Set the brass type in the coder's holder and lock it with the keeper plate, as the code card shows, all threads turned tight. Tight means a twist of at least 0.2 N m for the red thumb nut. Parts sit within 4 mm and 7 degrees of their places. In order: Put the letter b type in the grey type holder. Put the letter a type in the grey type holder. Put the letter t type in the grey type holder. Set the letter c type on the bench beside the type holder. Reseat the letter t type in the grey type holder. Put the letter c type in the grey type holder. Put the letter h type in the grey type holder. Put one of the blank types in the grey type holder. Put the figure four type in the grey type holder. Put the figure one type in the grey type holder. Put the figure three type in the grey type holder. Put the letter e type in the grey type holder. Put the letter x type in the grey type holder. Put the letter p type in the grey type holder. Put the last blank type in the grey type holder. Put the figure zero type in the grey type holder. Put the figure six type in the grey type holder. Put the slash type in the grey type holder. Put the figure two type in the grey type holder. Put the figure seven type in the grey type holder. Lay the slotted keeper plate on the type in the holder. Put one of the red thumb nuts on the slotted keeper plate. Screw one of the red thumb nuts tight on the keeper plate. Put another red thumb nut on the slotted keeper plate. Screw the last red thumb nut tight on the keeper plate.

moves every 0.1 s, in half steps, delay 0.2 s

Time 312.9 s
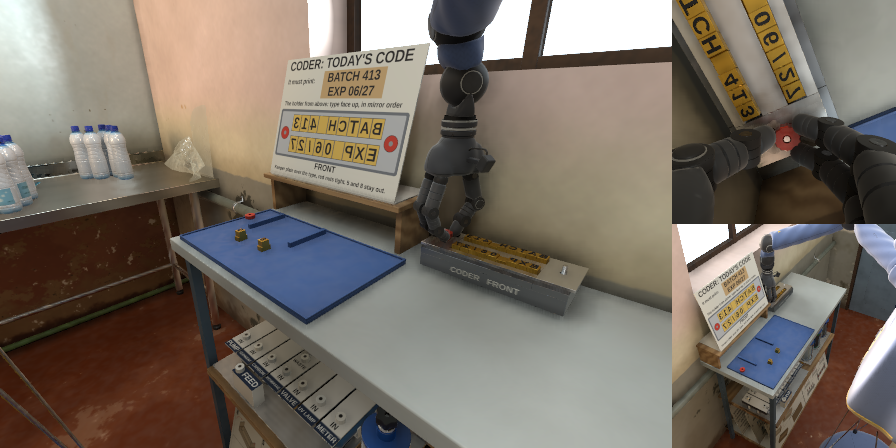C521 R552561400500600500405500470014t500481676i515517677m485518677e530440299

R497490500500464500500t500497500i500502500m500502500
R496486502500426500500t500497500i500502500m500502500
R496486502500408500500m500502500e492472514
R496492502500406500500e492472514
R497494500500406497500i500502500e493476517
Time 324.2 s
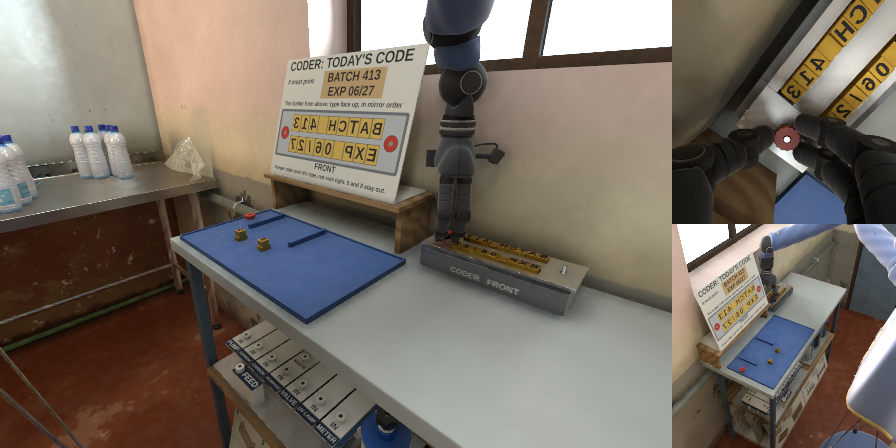C521 R551561401500600499485499401018t500479676i515519678m485520678e528431303

Rt500514495i500492497m500493497
R497500500500506500500t500515494i500491496m500491496
R497500498500538500500i500491497m500490497
R497500498500576500500e507526493
R498500499500594500500
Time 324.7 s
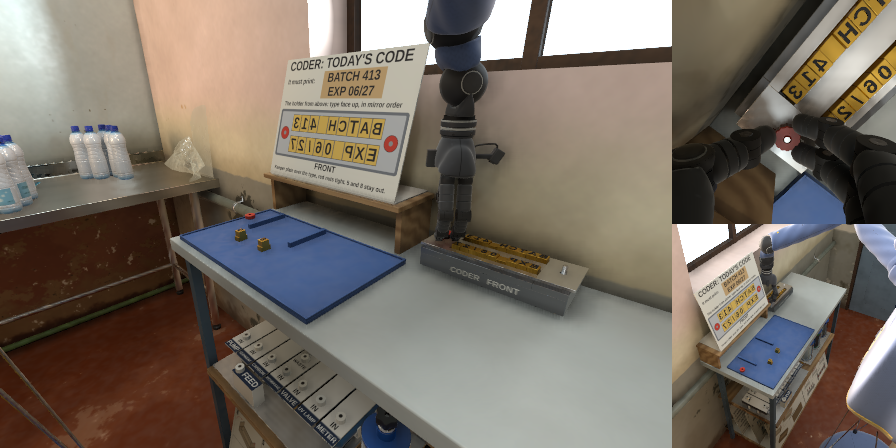C521 R551561401500600500484500401014t500481676i515517677m485518677e528432303

R498500499500596500500
R498500499500596500500
R497500498500596500500e506530495
R497500498500598500500
R497500498500592500500
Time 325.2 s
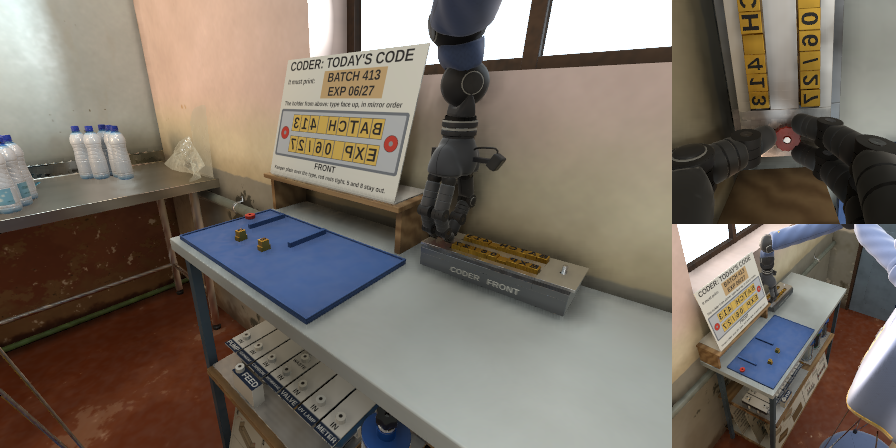C521 R552561400500600500416500445014t500481676i515516677m485518677e530439300

R497500500500558500500
R497500500500522500500
hold
R497500500500502500500
Rt500509497i500494498m500492497
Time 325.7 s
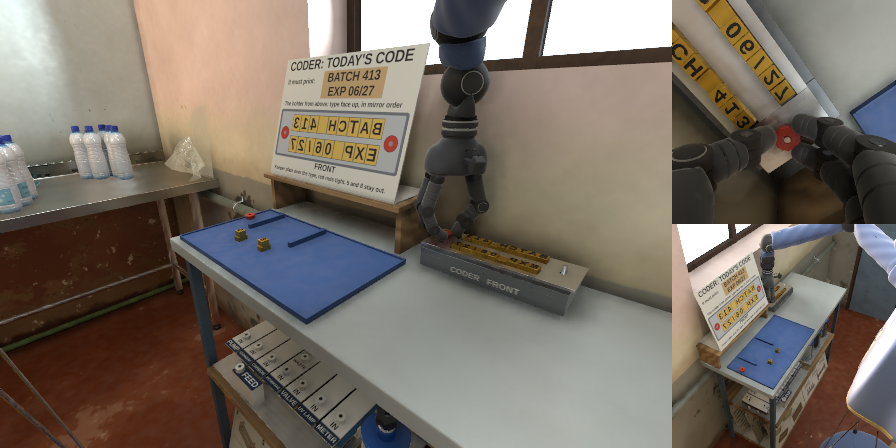C521 R552561400500600500400500493014t500481676i515516677m485518678e531443298

Rt500503499i500498499m500497499
R496498502500496500500t500499500i500501500m500501500
R496492502500462500500t500498500i500502500m500502500
R496486502500426500500t500498500i500502500m500503500e495476511
R496484502501410498500t500499500e493470513
R496488502501406498500e494474508
R496496502501406498500i500501500e495480511
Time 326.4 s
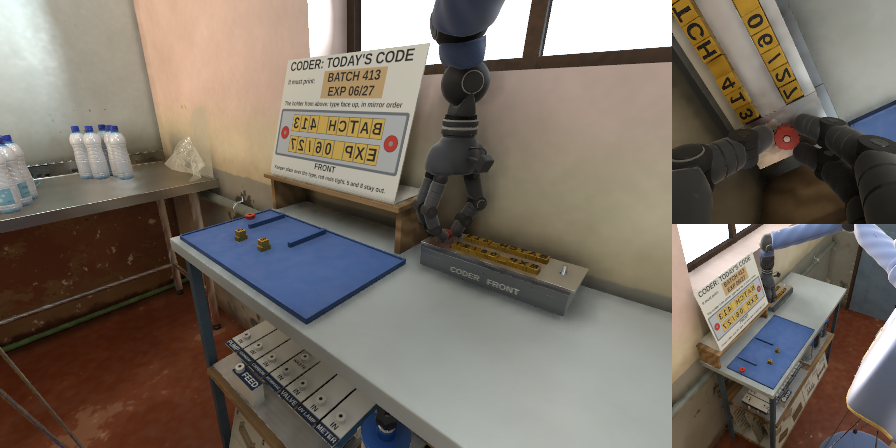C521 R552560400499600500406499467019t500479676i515519678m485521678e530440299

R496498502498406499500t500501501i500500501m500498501
R494506501498406499500t500502500i500498500m500498500
R497510500500412500500t500502500i500498500
R498508499500444500500t500499500i500495500m500495500
Ri500501500m500499500
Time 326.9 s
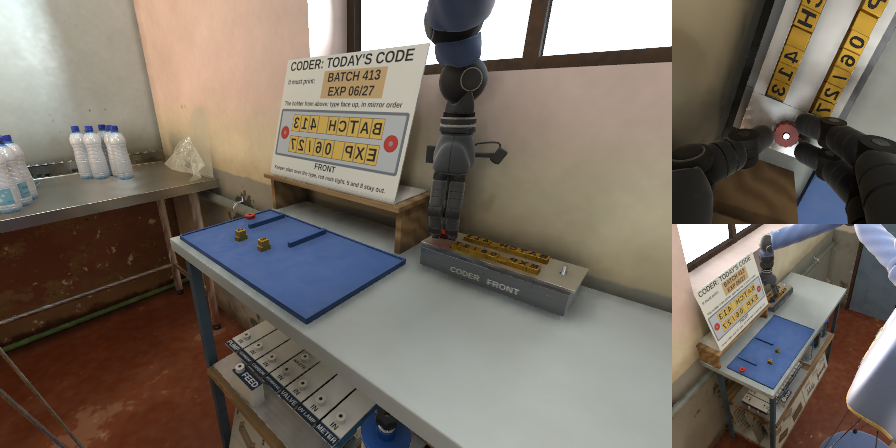C521 R551560401500600500464499407019t500479676i515519678m485521678e528433302

Rt500505499i500497499m500497499
Rt500512496i500494497m500494497
Rt500516494i500490496m500491496
R496500499500508500500t500514495m500490497
R497500498500540500500m500490497e504514498
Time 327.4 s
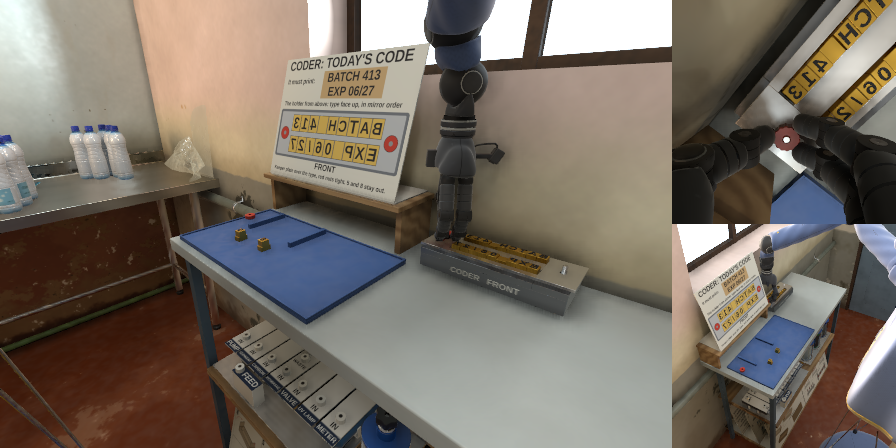C521 R551561401500600500488500401016t500480676i515518678m485519678e528432302

R498500499500574500500
R498500499500592500500
R498500499500598500500
R497500498500598500500e507534493
R497500498500598500500
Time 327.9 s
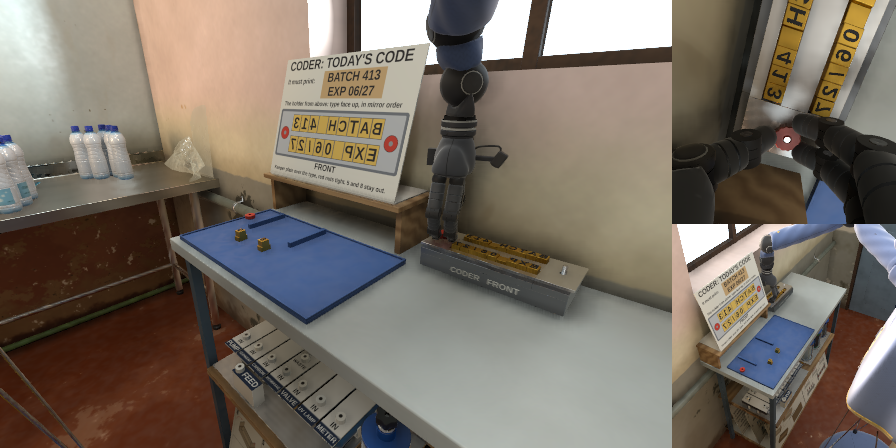C521 R552561401500600500448500415014t500481676i515517677m485519677e529436301

R497500498500598500500
R497500498499590502500t500509497i500493498m500492498e505528496
R498500499499558502500t500503499i500498499m500497499
R497500500500518500500t500499500i500501500m500501500
R496492502500468500500t500498500i500502500m500502500
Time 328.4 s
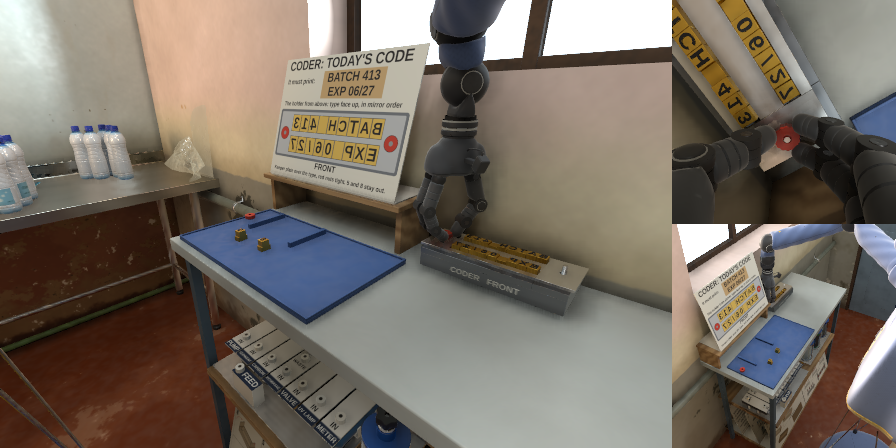C521 R552561400500600500401500489014t500481676i515517677m485519678e531442298

R496486502500428500500t500497500i500502500m500503500
R498486503500410500500e493472513
R496490502500406500500m500501500
R494494501501406498500t500499500i500502500
R494498501501406498500t500501500i500500501m500497500
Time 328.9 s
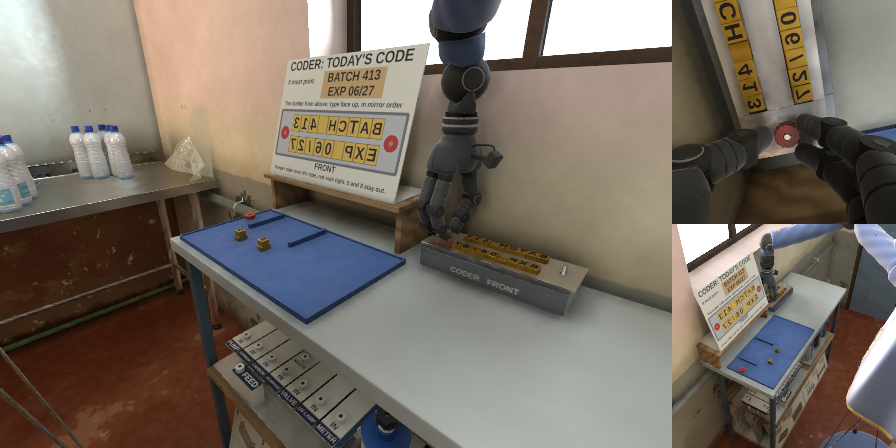C521 R552559401499600500417499444020t500478676i515520677m485522678e530439299

R494506501498406499500t500502500i500498500m500498500e493480517
R496512502498412499500i500498500m500498500
R496508502500444500500t500499500i500495500m500496500
Ri500501500
Rt500502500i500499500m500499500
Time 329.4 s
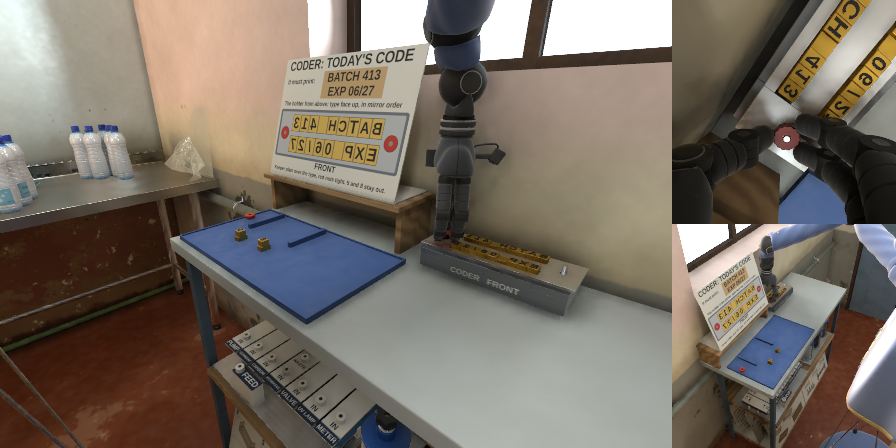C521 R551561401500600499479499402018t500479676i515519678m485520678e528432302

R498502499501500498500t500509497i500496498m500497498
Rt500515495i500492497m500493497
R497502500500508500500i500491497m500492497
R498500499500540500500i500491497m500491497
R498500499500576500500
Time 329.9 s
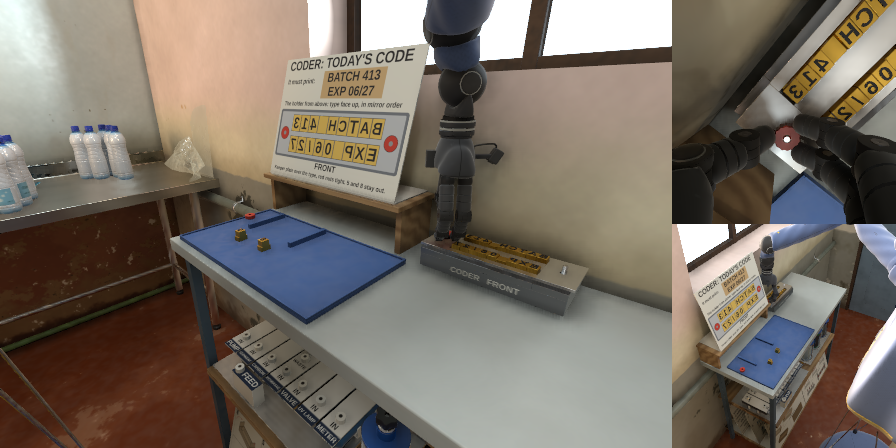C521 R551561401500600500489500401015t500481676i515518677m485518677e528432302

R500500497500594500500e509532491
R500500497500596500500
R497500498500598500500
R497500498500598503500e507534493
R497500498500598503500
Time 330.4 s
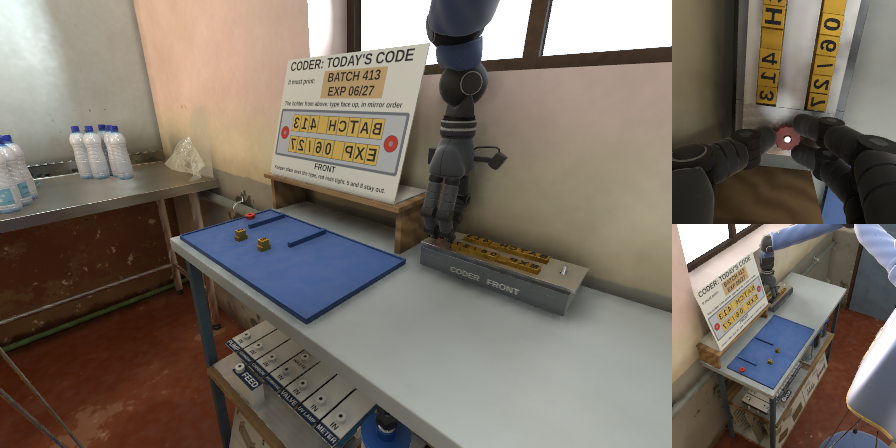C521 R552561401500600500427500431014t500481676i515517677m485518677e529437300

R497500498500590500500t500509497i500493498m500493498
R497502498500558500500t500503499i500498499m500498499
R497500500499518502500t500499500i500501500m500501500
R497492500499468502500t500498500i500502500m500502500
R496486502500428500500t500498500i500502500e495476511
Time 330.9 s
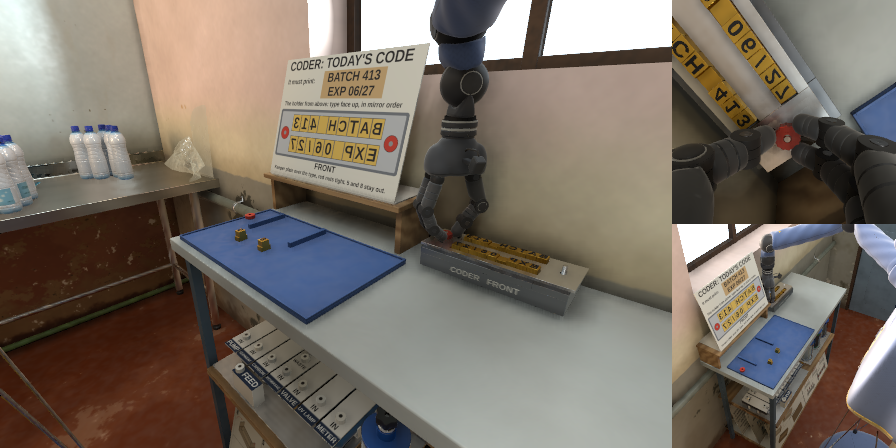C521 R552561400500600500400500492015t500481676i515518677m485519677e531443298

R496486502500410500500e493470510
R496488502501406498500e493474513
R496494502501406498500t500499500i500501500m500501500
R497496500498406499500t500498501i500502501m500502501
R496506499498406499500t500502500i500499500m500499500
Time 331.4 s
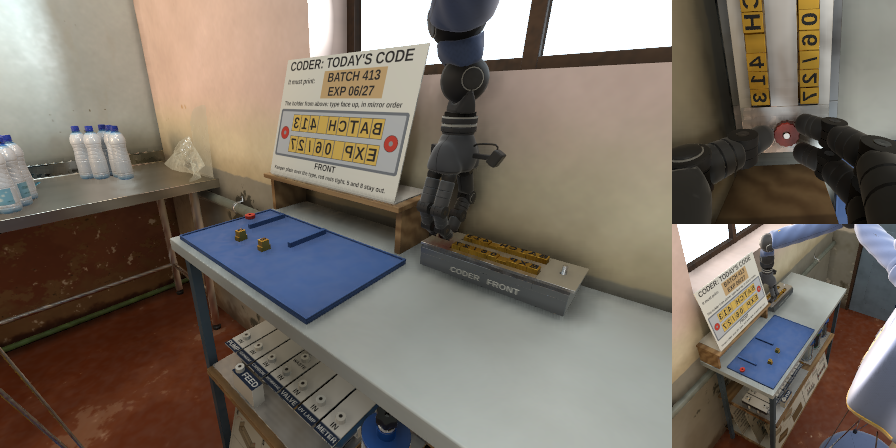C521 R551559401500600500422500437019t500479676i515520677m485520677e529437300

R494512501500412500500t500502501i500498501m500498501e495486514
R497510500500444500500t500504500i500496500m500496500
R497502500500478500500t500498500i500496500m500496500
Rt500498500i500495500m500501500
Rt500505498i500497499m500497499
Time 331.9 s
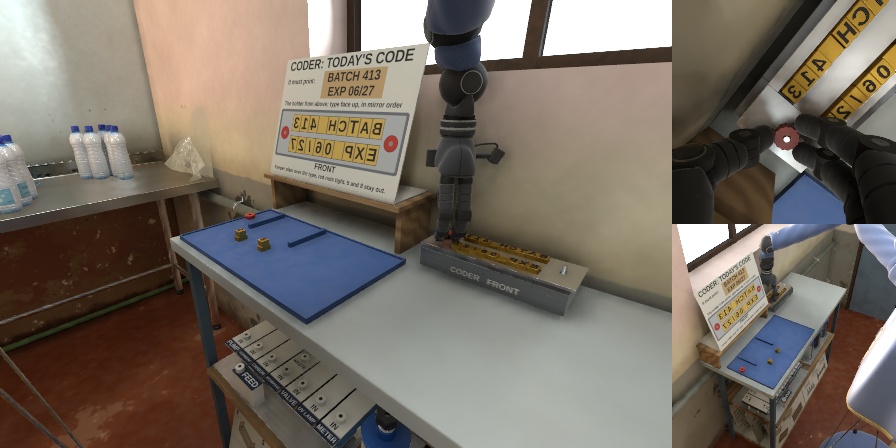C521 R551561401500600499488499401017t500480677i515519678m485519678e528432303

Rt500512496i500494498m500494498
R497502500501508498500t500517494i500491496m500490496
R497502500500540500500t500514495m500489497
R498502499500576500500m500489496
R498502499502594501500
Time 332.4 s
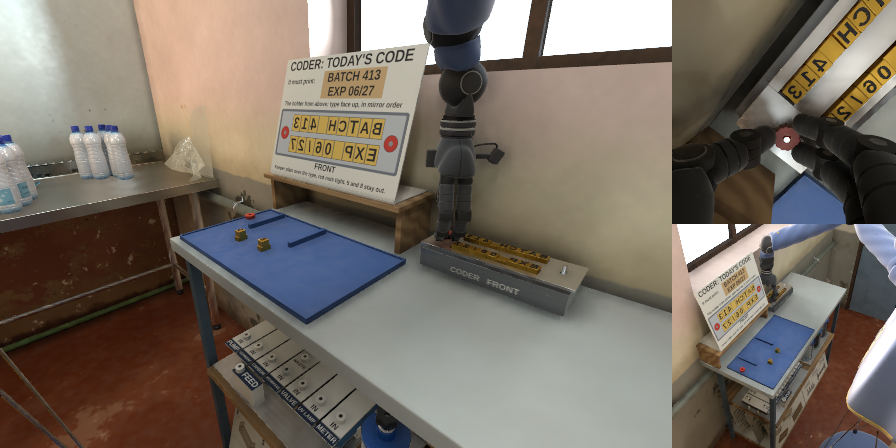C521 R551561401500600500487500401014t500481676i515517677m485519678e528432302

R498502499500596500500e509536491
R497502498500598500500
R497502498500598500500e506530495
R497502498500598500500
R497502498499590502500
